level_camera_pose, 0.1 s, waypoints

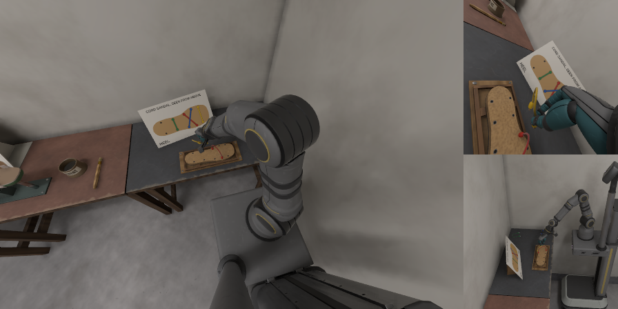R -127 588 416, 4 100 4, -69 0 72, 0, tips 12 34 105, 13 47 106, 6 37 55. Base. Camera 740, 0 86 51, 100 0 0
R468647354504600504431500572000t500500500i500500500m500500500 B500500500

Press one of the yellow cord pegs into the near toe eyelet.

Rt501509497i501491497m500500502 B500499500
